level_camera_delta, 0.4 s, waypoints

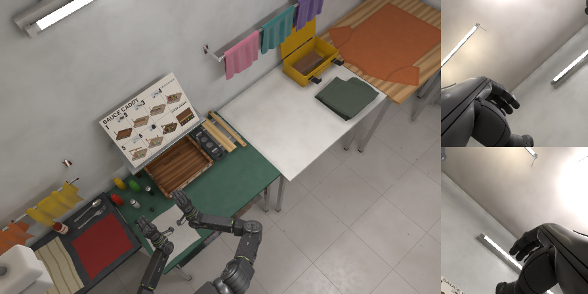R -375 1442 547, -58 -42 70, 27 -91 -33, 40, tips 12 13 105, 18 66 105, 4 65 105, -11 66 102, -23 67 92. L -508 1441 435, -58 -42 70, -27 91 32, 40, tips 13 -13 104, 18 -65 105, 3 -66 105, -10 -66 102, -23 -68 91. Base. Camera 1821, -9 87 48, 99 10 0

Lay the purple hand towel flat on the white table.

R500500500500500500499t500501500i500500500r500500500l500500500 L500500500500500500501t500500500i500500500r500500500l500500500 B503442500
